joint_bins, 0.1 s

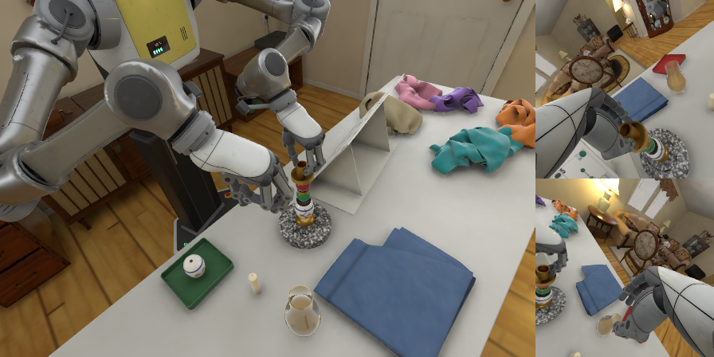R joints 34 61 -23 117 57 -78 30, 642 -337 1145, 0 0 -100, 96 30 0, 39, tips 14 23 134, 25 78 136, 7 78 136, -11 44 71. L joints 71 19 -81 100 35 -80 87, 614 -125 1033, -1 0 -100, -97 23 1, 22, tips 15 -31 134, 26 -70 135, 7 -68 134, -11 -46 61. Torso joints 863. Camera 848 -564 1492, -44 56 -70, 85 51 -12

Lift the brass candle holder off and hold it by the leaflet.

128 128 128 128 128 128 128 95 128 128 128 128 128 128 128 128 128 128 128 128 127 118 132 120 129 106 150 16 127 132 130 128 125 129 128 126 129 128 128 128 127
